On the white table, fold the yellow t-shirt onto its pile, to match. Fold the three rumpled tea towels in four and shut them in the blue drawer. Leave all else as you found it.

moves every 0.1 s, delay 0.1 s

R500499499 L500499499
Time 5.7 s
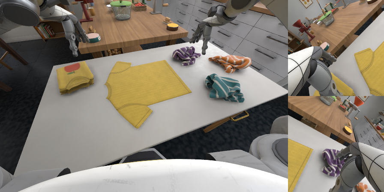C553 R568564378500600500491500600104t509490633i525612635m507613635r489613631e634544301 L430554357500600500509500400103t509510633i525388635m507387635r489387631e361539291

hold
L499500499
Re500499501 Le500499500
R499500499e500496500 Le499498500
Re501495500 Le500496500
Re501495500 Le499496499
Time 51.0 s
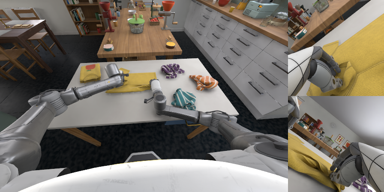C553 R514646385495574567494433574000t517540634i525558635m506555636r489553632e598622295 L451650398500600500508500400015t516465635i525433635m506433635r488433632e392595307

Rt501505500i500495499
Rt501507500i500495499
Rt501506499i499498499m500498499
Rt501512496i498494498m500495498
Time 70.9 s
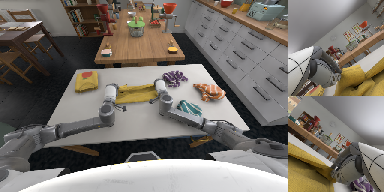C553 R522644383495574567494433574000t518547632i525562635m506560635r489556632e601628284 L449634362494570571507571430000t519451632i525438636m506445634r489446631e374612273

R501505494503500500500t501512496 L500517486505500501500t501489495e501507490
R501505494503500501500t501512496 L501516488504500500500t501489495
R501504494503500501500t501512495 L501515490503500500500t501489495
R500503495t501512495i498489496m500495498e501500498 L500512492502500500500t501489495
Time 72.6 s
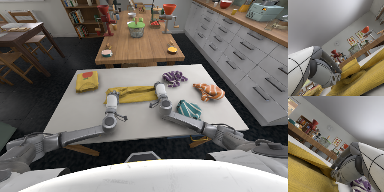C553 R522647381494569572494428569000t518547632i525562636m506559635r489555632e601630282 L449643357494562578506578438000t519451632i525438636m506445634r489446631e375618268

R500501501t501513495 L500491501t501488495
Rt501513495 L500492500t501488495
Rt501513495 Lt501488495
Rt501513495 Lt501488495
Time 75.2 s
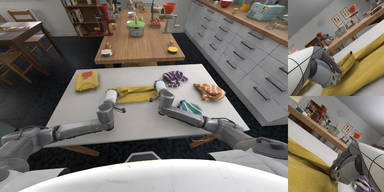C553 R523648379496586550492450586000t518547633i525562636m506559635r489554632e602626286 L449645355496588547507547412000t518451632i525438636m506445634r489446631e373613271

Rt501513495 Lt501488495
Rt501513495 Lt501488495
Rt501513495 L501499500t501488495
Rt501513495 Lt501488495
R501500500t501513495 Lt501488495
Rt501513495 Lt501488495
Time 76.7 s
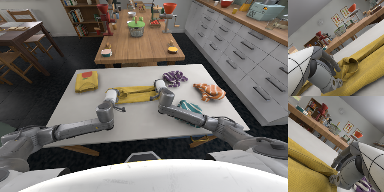C553 R523647379496588547493453588022t515531634i525570635m506570635r489568631e602625288 L449645355497589545508545411020t516468634i525431635m506432635r489433631e373612272

R500498500498500499500 L500498499499500500500
R500498500498500500500i500499500e501495506
R500497500498500500500 L500498499499500500500
hold
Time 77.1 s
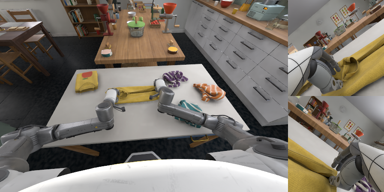C553 R523647379496590544493456589022t515531634i525570636m507570635r489570631e602624289 L449644354496590544508544411022t515469635i525430635m506430635r489430631e373612272

hold
hold
hold
R501496498497500500500t500497500i500503500m500503500r500503500 L500497498498500500500t500501500i500498500m500498500r500498500
R501492497494500500500t499496500i500504500m500504500r500504500 L500494497496500499500t500503500i500496500m500496500r500496500e498493507
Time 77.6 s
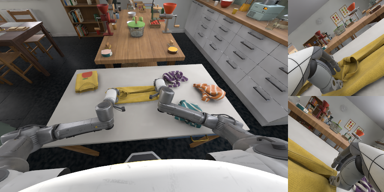C553 R523646379497591542493458590023t515531634i525570636m507570635r489571631e602623291 L449644354496590543508543410023t515469635i525430636m506430635r489430631e373611273

R500488496492500500500 L501491495493500499500r500496500e498490510
R500487496490500499500 L501490494491500500500
R500487495489500499500 L500490494491500500500
R500488495490500499500 L501491494493500500500
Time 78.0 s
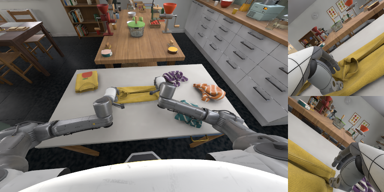C553 R523642377497596529492471595030t515528634i525573636m507574635r489574632e602619296 L449641352497595532508532406029t515472635i525426636m506426635r488426631e372608276

R501490496492500499500 L501492495494500499500
R501492497495500499500 L501494496496500499500
R500496498497500500500 L500497497498500500500
R500498499
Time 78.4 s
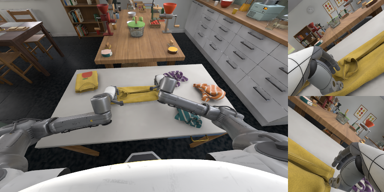C553 R523639376498598521492479597030t515528634i525573636m507574635r489574632e602617299 L450639350498596526508526404029t515472635i525426636m506426635r488426631e371606278

hold
hold
R499499503498500499500t500502500i500497500m500499500r500498500 L502498504498500500500t501496500i500502500m500502500r500502500
R498499506495500499500t501505500i500495500m500495500r500495500 L504497508496500500500i500505500m500505500r500505500
R497500510492500499500 L506497512495500500500t501493499i500503500m500501500
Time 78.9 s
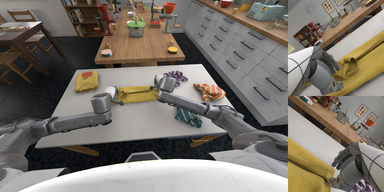C553 R523639377498598518492481598028t515528634i525572636m507573635r489573632e601616302 L450638352498597524508524403026t515470635i525427636m506427635r488427631e372605280

R497501511490500499500t500504499i500497499m500499500 L507497515494500500500t500498500m500501500r500501500
R497501510489500499500t500499500i500499500m500499500e491487519 L506497516493500499500t500498500i500501500m500501500r500501500
R498501509489500499500t500501500i500499500 L506497515493500499500t500501500
R499502508490500499500t500507499i499496499m500497499 L505498515494500500500m500502500e508490518
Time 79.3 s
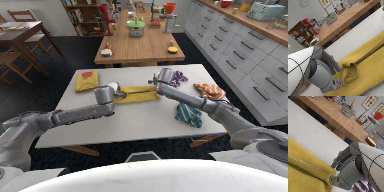C553 R521640381500600503492497600021t516532634i525568635m507570635r489569631e597611309 L453638357499599514509514401020t516466634i525430636m506430635r488430631e376603287

R499504507489500499500t500499501i500501500m500499500 L505499515494500500500i500501500
R499509507489499499500t500499500 L505502516494500499500
R499515506488500499500t499497501 L505505516494500499500
R500515504488500499500 L503507513495500500500
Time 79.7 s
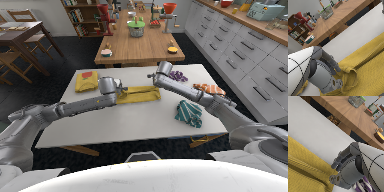C553 R521643383501599489491511599019t516533634i525568635m507568635r489569631e594608312 L455639363499600506509506401019t516467634i525431636m506431635r489431631e379600292

R500512501490500499500 L502510508496500500500
R500506494495500499500 L501513502
R502502487 L500514496
R503500482500500500500 L501513494
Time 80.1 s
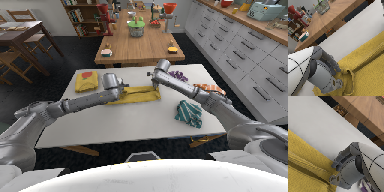C553 R521648383503597475492526596020t516533634i525569635m507568635r489569631e590608315 L456643367500600499509500400019t516467634i525432636m506431635r489431631e382601295

R502500480 L501511494
R501500481 L501509494
R501500483 L500506495
R502499484 L500504496
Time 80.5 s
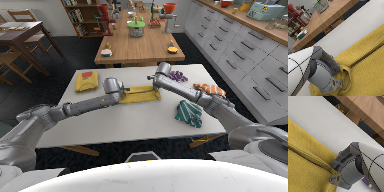C553 R522649375503597475492525596020t516533634i525569636m507568635r489569631e593610311 L456648365500600500509500400019t516467634i525432636m506431635r489431631e382604293

R502499485 L500502496
R501498489 L501501497
R501499492
hold
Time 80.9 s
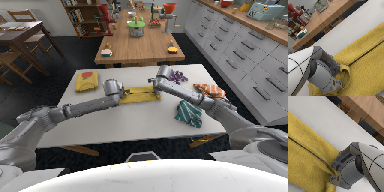C553 R522648369503597475492525596020t516533634i525569636m507568635r489569631e596612308 L456650364500600500509500400019t516467634i525432636m506431635r489431631e382605292

R500499498
hold
L500499498
R500498499t500499500i500501500m500501500r500501500 L500498498t500502500i500498500m500498500r500498500
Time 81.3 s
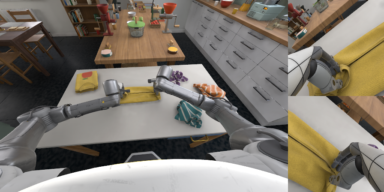C553 R522648369503597474492526596020t516533634i525569636m507568635r489569631e596612308 L456650364500600500509500400019t516467634i525432636m506431635r489431631e382605292

R500494497502499500500t499495500i500504500m500505500r500505500 L499493499500498500500t499506500i500494500m500495500r500495500e499495504
R500489496505497501500t499492500i500508500m500508500r500508500 L499487499500497500500t499509500i499489499m500492500r500491500
R500483495507495501500t499492500m500508500r500508500 L499480499500495500500i500492500m500493500
R500480496508493502500i500505500e511493499 L499476500500494499500i500496500
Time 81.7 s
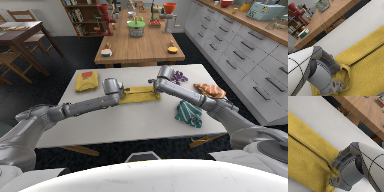C553 R522645368503598479489521597032t515527635i525575636m507575635r489575632e597612308 L456646363500600500512500401033t515474634i525424635m506425635r488424631e382603292

R500480498508492502500e512491500 L500477501500492499500
R499481500507490502500 L502480502499491500500i500501500
R498482503506489502500 L505481503499491501500
R497483505505489502500 L507482505500491501500
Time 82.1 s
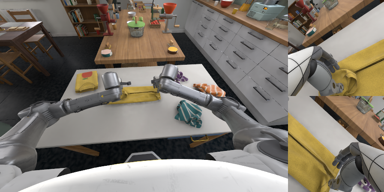C553 R522637368502600491475509596038t514524634i525578636m507578635r489578632e602609307 L456637364501600500524499403037t514476634i525422635m506422635r488422631e384602296

R497485506505490502500 L508486506500491500500
R497488507505491502500 L508488506500492500500
R497491507504493501500 L507491504500493501500
R498493505503495501500 L505494503500495501500
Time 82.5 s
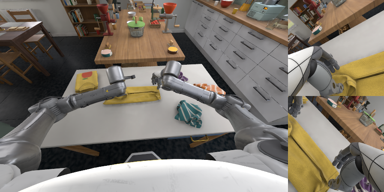C553 R520631372501600499460501592038t514524634i525578636m507578635r489579632e605605308 L459631367501600500537499407037t514476634i525422635m506422635r488422631e392601303

R499496502501497501500
hold
hold
L500499499
hold
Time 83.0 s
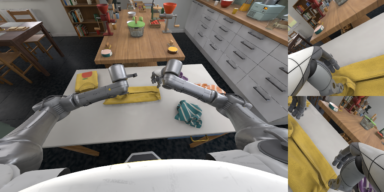C553 R520631373500600499458500591038t514524634i525578636m507578635r489579632e605604308 L460631368500600499539499408037t514476634i525422635m506422635r488422631e393601304

B500499503
B500496512
B499491525
B499487539
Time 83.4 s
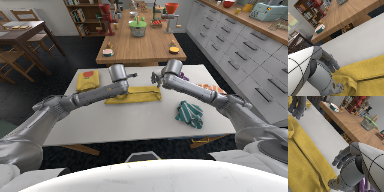C553 R520631373500600499458500591038t514524634i525578636m507578635r489579632e606604307 L460631368500600499539499408037t514476634i525422635m506422635r488422631e394601305

B499483551
B499480560
B499477568
B500476573
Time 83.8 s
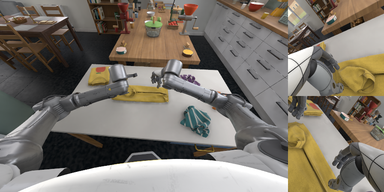C553 R520631373500600499458500591038t514524634i525578636m507578635r489579632e606604308 L460631368500600499539499408037t514476634i525422635m506422635r488422631e393601304

B500475576
B499475576
B499476574
B500477568
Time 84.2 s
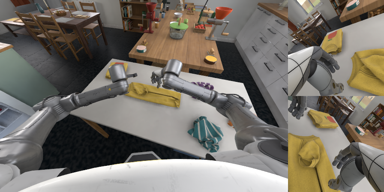C553 R520631373500600499458501591038t514524634i525578636m507578635r489579632e605604308 L460631368500600499539499408037t514476634i525422635m506422635r488422631e393601304

B499480561
B499483551
B499487539
B500491526
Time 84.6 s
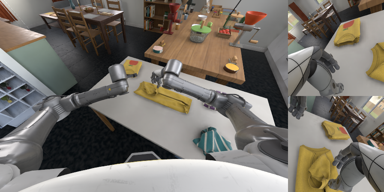C553 R520631373500600499458501591038t514524634i525578636m507578635r489579632e606604307 L460631368500600499539499408037t514476634i525422635m506422635r488422631e394601305

B500496512
hold
hold
hold
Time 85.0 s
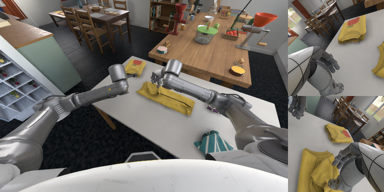C553 R520631373500600499458501591038t514524634i525578636m507578635r489579632e605604308 L460631368500600499539499408037t514476634i525422635m506422635r488422631e393601304

hold
hold
R500499503500497500500t500499500i500502500m500502500r500501500 L505499499500499500500t500502500i500498500m500498500r500498500
R499499508500493500500t500498500r500502500 L511499498500498500500
R498499512500489500500 L517500498500497500500
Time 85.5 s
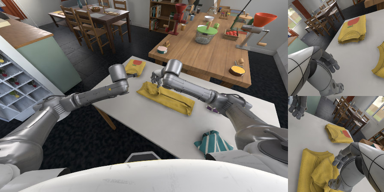C553 R520631374500600499455501589039t514523634i525579636m507579635r489579632e606603309 L462631368500600499540499408039t514477634i525421635m506421635r488421631e396602305

R498500515500486500500 L520501498500496500500
R497500516501485500500 L521501498501496500500
R497500516501485501500 L521502499501496500500
R496500515501486501500 L520503500500495500500
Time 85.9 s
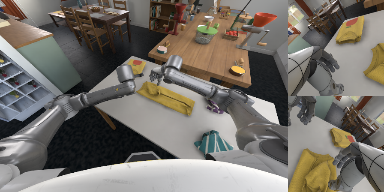C553 R518631381501600500438501578042t514522634i525580636m507580635r489580632e606598312 L470631367500600500545500410041t514478634i525420635m506420635r488420631e405604308

R495500514500486500500 L519503500500495500500
R494501513500485500500 L517503500500496500500e520500507
R493501512500485501500 L516504501500496500500e518499507
R492501512501485501500 L516504502500496500500
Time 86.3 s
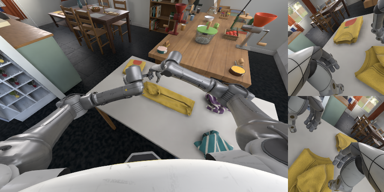C553 R516632387500600499422501563042t514522634i525580636m507580635r489580632e603593317 L478633368500600499551499414041t514478634i525420635m506420635r488420631e414605310

R491502512501485500500 L516505503501496500500
R490505512500486500500 L516506504501495500500
R488508512500486500500 L516507505500495500500
R487511512500485500500 L516509505500495500500
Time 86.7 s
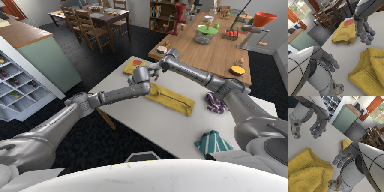C553 R513634393500600499410500544042t514522634i525580636m507580635r489580632e597590323 L485636370500600500557500418041t514478634i525420635m506420635r488420631e423606312

R487514511500485500500 L515511506501494500500
R489516509501486500500 L512513505501494500500e517500502
R492518506501487500500 L508515503500495500500e510496504
R495518503501490500500 L504517501e503495504
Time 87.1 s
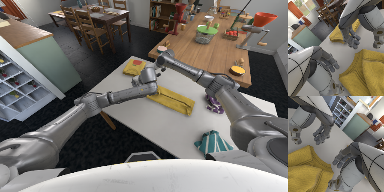C553 R508640397500600499403500526042t514522634i525580636m507580635r489580632e589589326 L491641372500600500563500422041t514478634i525420635m506420635r488420631e429606313

R498519500500495500500 L501518499e500499501
R499516499 L499515499501499499500e500502498
R499512498 L499512499
R499506498 L500507499
